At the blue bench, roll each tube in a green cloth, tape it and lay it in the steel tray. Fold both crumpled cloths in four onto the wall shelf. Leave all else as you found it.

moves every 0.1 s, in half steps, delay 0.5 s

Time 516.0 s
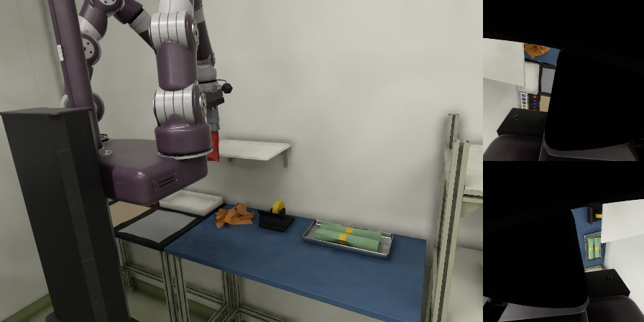C516 R474551519506599509550489586004e468447461 L450551533505599509450510414004e407447497

hold
hold
hold
hold
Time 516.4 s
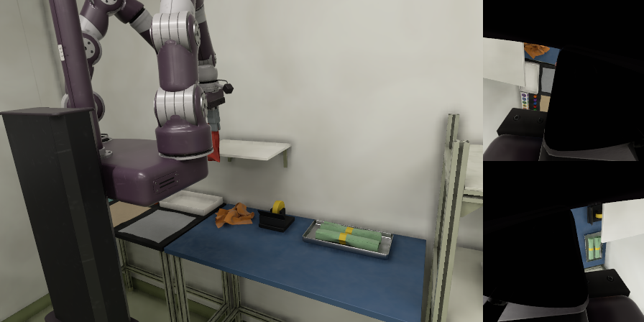C516 R475551518505599509550489586004e466447462 L452551532505599509450510414004e405447498

hold
hold
hold
R492504514501500498500 L492504514501500498500
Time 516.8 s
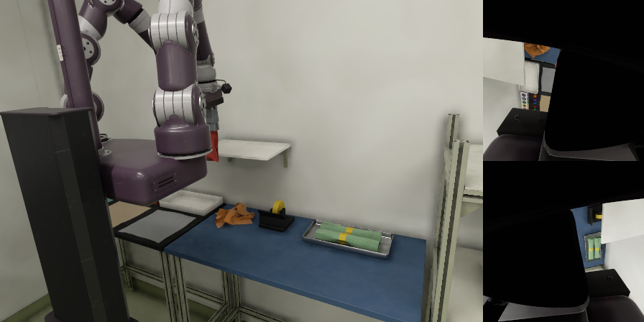C516 R474551519506599509550489586004e466447462 L450551533505599509450510414004e405447498

R488510531505500497500 L488510531505500497500
R483518550508500496500 L484518549508500496500
R481522562509498495500 L481524562509500495500
R483524566511498496500 L483526566509500495500
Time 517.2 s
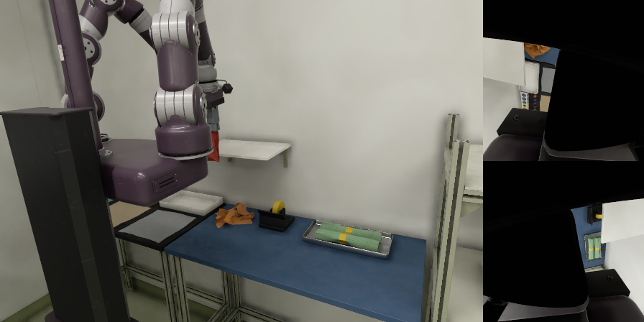C516 R474551519506599509550489586004e466447462 L451551532505599509450510414004e405447498

R486524566512500494500 L487526564512500494500
R491524559512500494500 L492524561512500494500
R495524555512500494500 L496524556512500494500
R501524552512500494500 L501524552512500494500
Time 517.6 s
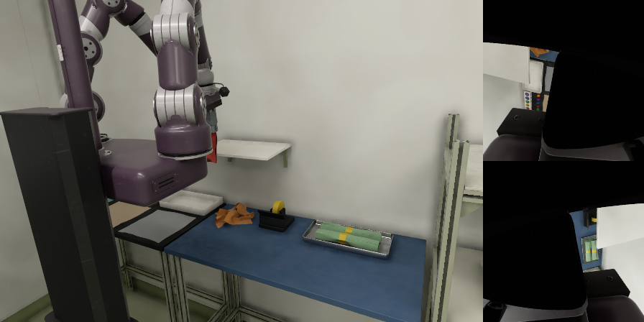C516 R472554527508599512550485585004e465450467 L448554540507599512450514415004e406448501

R504524552512500494500 L505522551512500494500
R508526550512500494500 L508524550512498494500
R510526549512500494500 L510526549511498493500
R512522548511500493500 L511524547511500493500
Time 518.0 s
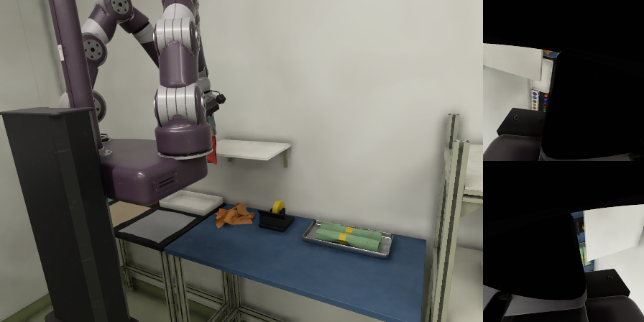C516 R469560541512597519549478584004e463455477 L446560554511598519450522416004e407451508

R516520547511500493500 L514520547511500493500
R520516542509500495500 L519516543509500495500
R523512542509500495500 L523512542508500496500
R526506541509500495500 L527508543508500496500
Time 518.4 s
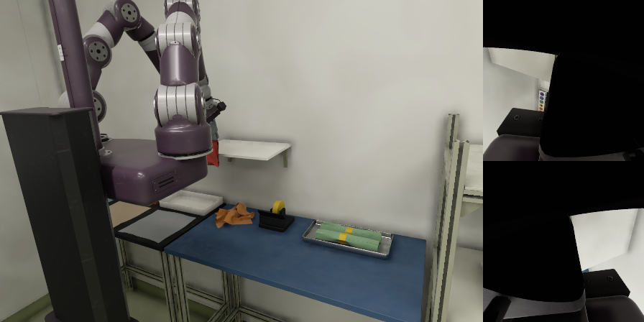C516 R471566552515595526548470582004e463462485 L447566565515595526452530418004e410456515

R529506541508500496500 L527504543509500495500
R527504543508500496500 L527502543509500495500
R527504543508500496500 L526504541508500496500
R527502543508500496500 L526504541505500497500
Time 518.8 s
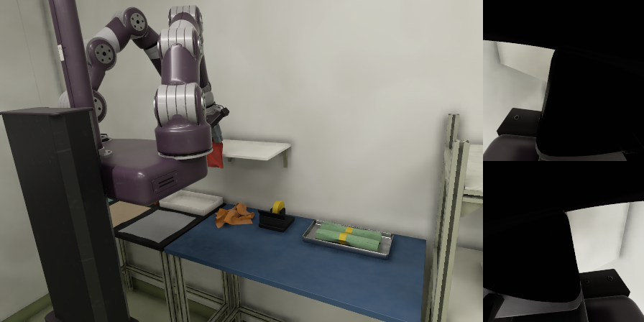C516 R474571562519593532547463580004e463468492 L451571576519593532453537420004e413461522

R526504541507498495500 L526504541505500497500
R526506541507500495500 L526506541508500496500
R526506541508500496500 L526508541508500496500
R527506540507500498500 L524506540505500497500
